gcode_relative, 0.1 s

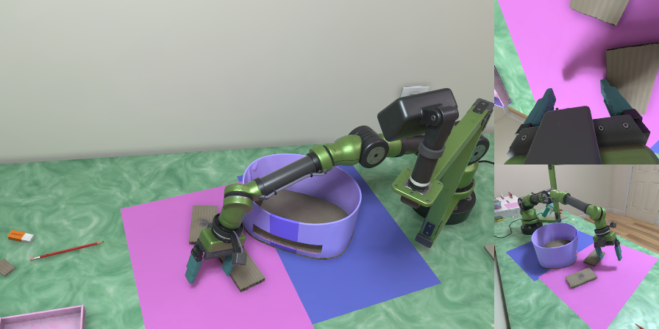R 328 600 41, 13 32 -94, -36 -87 -34, 88. Camera -122 1076 971, 44 -60 -67, -79 -61 2

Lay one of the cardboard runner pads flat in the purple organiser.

G91 G1 X-3.4 Y-6.3 Z6.4 A-2.1 B1.1 C-0.1 S88.4
